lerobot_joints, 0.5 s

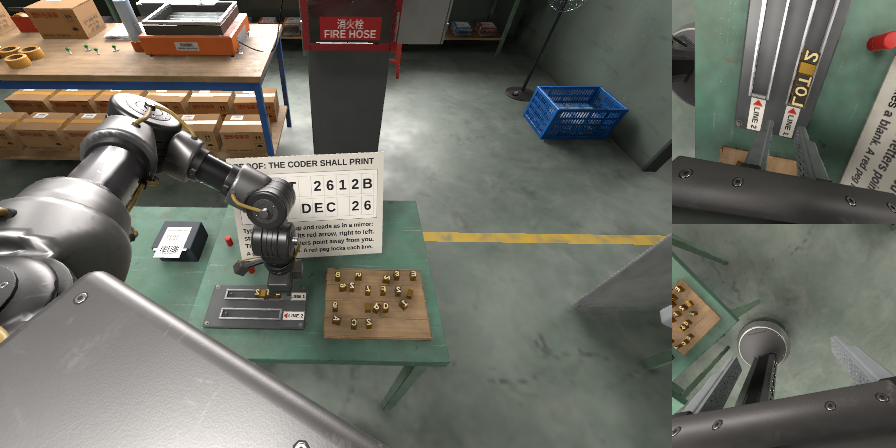R joints -35 145 34 124 -53 27 165, 441 -317 395, 0 0 -100, 0 -100 0, 110. L joints 78 46 -118 118 -60 -24 95, 376 309 68, 0 0 -100, 89 47 0, 27. Torso joints 912. Base. Head 28 50. Camera 119 36 743, 57 30 -77, 47 -88 0
{"right_j1.pos": -34.6, "right_j2.pos": 144.8, "right_j3.pos": 34.0, "right_j4.pos": 123.6, "right_j5.pos": -52.6, "right_j6.pos": 26.5, "right_j7.pos": 165.3, "right_grip.pos": 100, "left_j1.pos": 78.5, "left_j2.pos": 46.1, "left_j3.pos": -118.5, "left_j4.pos": 118.0, "left_j5.pos": -59.7, "left_j6.pos": -23.8, "left_j7.pos": 95.1, "left_grip.pos": 24, "t1.pos": 911.9, "forward.pos": 0.0, "left.pos": 0.0, "turn_left.pos": 0.0, "pan.pos": 27.9, "tilt.pos": 49.9}

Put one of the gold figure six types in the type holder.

{"right_j1.pos": -34.5, "right_j2.pos": 144.9, "right_j3.pos": 34.1, "right_j4.pos": 123.7, "right_j5.pos": -52.6, "right_j6.pos": 26.6, "right_j7.pos": 165.5, "right_grip.pos": 100, "left_j1.pos": 76.6, "left_j2.pos": 27.3, "left_j3.pos": -115.6, "left_j4.pos": 108.3, "left_j5.pos": -62.9, "left_j6.pos": -21.1, "left_j7.pos": 107.9, "left_grip.pos": 24, "t1.pos": 911.8, "forward.pos": 0.0, "left.pos": 0.0, "turn_left.pos": 0.0, "pan.pos": 27.8, "tilt.pos": 49.9}
